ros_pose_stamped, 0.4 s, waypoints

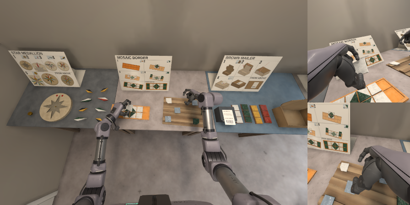R 535 -238 139, -13 56 -82, 96 -12 -24, 32, tips 16 14 110, 24 79 111, 5 43 74, -11 40 66, -27 38 59. L 482 158 148, 36 -59 -73, -83 15 -53, 26, tips 14 -19 109, 23 -75 110, 5 -45 63, -12 -43 56, -28 -40 51. Base. Head -2 68. Camera 217 -2 881, 37 -1 -93, -3 -100 0
right_pose: {position: {x: 0.5350, y: -0.2383, z: 0.1390}, orientation: {x: -0.737, y: -0.604, z: -0.135, w: 0.271}}
right_gripper: {position: 0.0318}
right_thumb: {thumb_x: 0.0157, thumb_y: 0.0141, thumb_z: 0.1099}
right_index: {index_x: 0.0238, index_y: 0.0788, index_z: 0.1112}
right_middle: {middle_x: 0.0050, middle_y: 0.0430, middle_z: 0.0740}
right_ring: {ring_x: -0.0113, ring_y: 0.0403, ring_z: 0.0658}
right_little: {little_x: -0.0271, little_y: 0.0376, little_z: 0.0591}
left_pose: {position: {x: 0.4817, y: 0.1581, z: 0.1482}, orientation: {x: 0.537, y: -0.758, z: 0.369, w: 0.026}}
left_gripper: {position: 0.0262}
left_thumb: {thumb_x: 0.0144, thumb_y: -0.0188, thumb_z: 0.1087}
left_index: {index_x: 0.0234, index_y: -0.0746, index_z: 0.1096}
left_middle: {middle_x: 0.0050, middle_y: -0.0454, middle_z: 0.0627}
left_ring: {ring_x: -0.0118, ring_y: -0.0433, ring_z: 0.0560}
left_little: {little_x: -0.0276, little_y: -0.0396, little_z: 0.0508}
base: {forward: 0.0000, left: 0.0000, turn_left: 0.000}
head: {pan: -0.034, tilt: 1.187}

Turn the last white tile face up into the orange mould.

right_pose: {position: {x: 0.5455, y: -0.3300, z: 0.0899}, orientation: {x: -0.778, y: -0.623, z: -0.037, w: 0.070}}
right_gripper: {position: 0.0322}
right_thumb: {thumb_x: 0.0158, thumb_y: 0.0140, thumb_z: 0.1099}
right_index: {index_x: 0.0235, index_y: 0.0790, index_z: 0.1111}
right_middle: {middle_x: 0.0050, middle_y: 0.0430, middle_z: 0.0741}
right_ring: {ring_x: -0.0116, ring_y: 0.0404, ring_z: 0.0650}
right_little: {little_x: -0.0272, little_y: 0.0380, little_z: 0.0589}
left_pose: {position: {x: 0.4774, y: 0.2134, z: 0.1022}, orientation: {x: 0.647, y: -0.742, z: 0.175, w: 0.010}}
left_gripper: {position: 0.0107}
left_thumb: {thumb_x: 0.0161, thumb_y: -0.0299, thumb_z: 0.1057}
left_index: {index_x: 0.0225, index_y: -0.0638, index_z: 0.1060}
left_middle: {middle_x: 0.0050, middle_y: -0.0447, middle_z: 0.0633}
left_ring: {ring_x: -0.0117, ring_y: -0.0434, ring_z: 0.0560}
left_little: {little_x: -0.0274, little_y: -0.0397, little_z: 0.0508}
